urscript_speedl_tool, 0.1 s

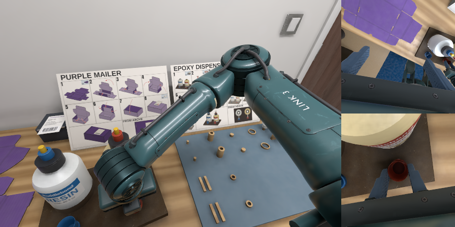R -99 421 193, -9 97 24, 93 -1 37, 38. L -542 64 133, 0 100 0, 88 0 47, 110. Base. Head -19 36. Camera 487, 0 59 80, 100 0 0

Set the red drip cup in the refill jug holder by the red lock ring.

speedl(in_tool([-0.004, 0.000, 0.013, 0.00, 0.00, 0.00]), a=5) # right
rq_move(178) # right
speedl(in_tool([0.000, 0.000, 0.000, 0.00, 0.00, 0.00]), a=5) # left
rq_move(0) # left
set_base([0.000, 0.000, 0.00])
set_head([0.00, 0.00])
